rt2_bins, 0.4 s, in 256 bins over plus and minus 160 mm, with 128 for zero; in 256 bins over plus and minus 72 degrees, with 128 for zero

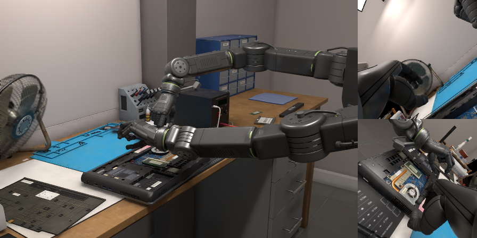R 604 -309 72, -5 -5 -100, 61 79 -6, 6, tips 15 26 91, 15 52 91, 5 36 62, -8 33 55, -18 33 50. L 734 -186 87, 69 -42 -59, -48 35 -80, 23, tips 13 -22 105, 20 -57 106, 5 -57 105, -8 -34 55, -18 -33 50. Camera 730 846 450, -14 -95 -28, -99 14 0

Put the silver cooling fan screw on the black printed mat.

0 164 167 118 121 133 125 239 128 129 128 128 127 128 128 129 128 128 128 128 128 128 128 128 128 128 128 128 128 182 128 128 128 128 128 128 128 128 128 128 128 128 128 128 128
